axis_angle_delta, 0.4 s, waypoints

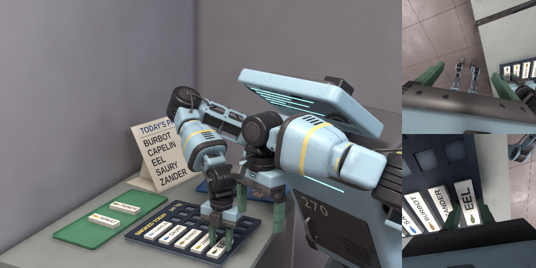R 339 -196 33, 0 0 -100, -45 89 0, 40. L 428 62 249, 0 0 -100, 0 -100 0, 110. Base. Camera 1109 813 741, -55 -79 -28, -82 57 0

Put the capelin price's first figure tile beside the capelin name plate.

right position: 0.0 0.0 5.8; rotation: -0.94 0.34 -0.05 0.4
left position: 0.0 0.0 0.0
base: 0.0 0.0 0.0
